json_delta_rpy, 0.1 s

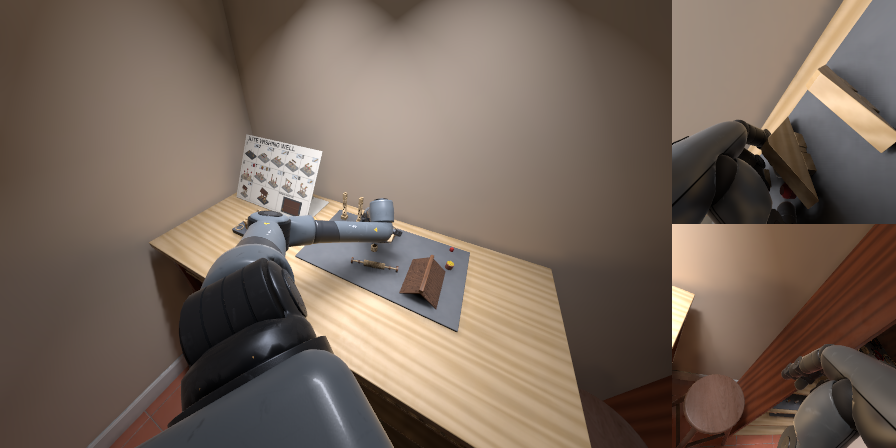R 540 -275 1139, 0 0 -100, 100 0 0, 96, tips 17 -13 122, 29 106 123, 6 107 125, -18 107 121. L 533 607 812, -27 33 -90, -77 -64 0, 13, tips 18 -26 107, 26 -67 109, 6 -44 75, -13 -40 66. Base. Head 60 39. Camera 93 74 1399, 39 67 -63, 87 -50 0

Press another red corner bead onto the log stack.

{"left": {"grip": 0.07}}
